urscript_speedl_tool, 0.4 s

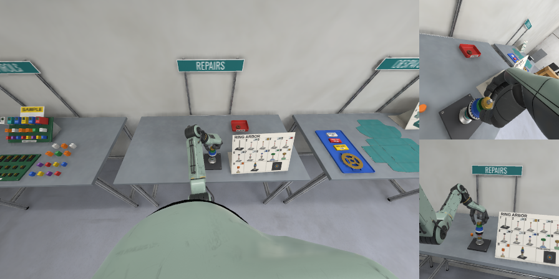R 18 763 547, 0 100 -1, 90 0 44, 35, tips 20 28 149, 31 82 150, 8 83 150, -14 50 71. Base. Head -18 51. Camera 954, 0 78 63, 100 0 0

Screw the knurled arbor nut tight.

speedl(in_tool([0.001, 0.000, -0.001, 0.01, 0.00, -1.43]), a=5)
rq_move(178)
set_thumb([-0.002, 0.003, 0.000])
set_index([0.000, 0.000, 0.000])
set_middle([0.000, -0.004, 0.001])
set_ring([0.000, -0.002, 0.011])
set_base([0.000, 0.000, 0.000])
set_head([0.00, 0.00])
